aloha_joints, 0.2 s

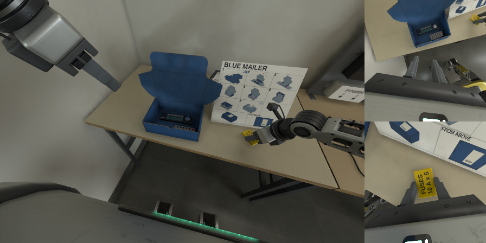R joints 71 63 -96 111 64 -49 21, 447 -227 840, 33 24 -91, 58 -81 0, 44. L joints 92 64 -44 141 107 -107 47, 300 210 1153, 39 -13 -91, -50 -86 -9, 33. Torso joints 427. Base. Head 12 52. Camera 114 15 1294, 61 13 -78, 20 -98 0
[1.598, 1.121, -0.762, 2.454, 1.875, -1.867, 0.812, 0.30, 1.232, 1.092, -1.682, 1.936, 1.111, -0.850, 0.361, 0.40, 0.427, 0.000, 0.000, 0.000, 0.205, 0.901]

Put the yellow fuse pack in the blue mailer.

[1.598, 1.122, -0.762, 2.453, 1.875, -1.867, 0.811, 0.30, 1.300, 1.083, -1.637, 1.985, 1.200, -0.947, 0.335, 0.32, 0.427, 0.000, 0.000, 0.000, 0.206, 0.898]
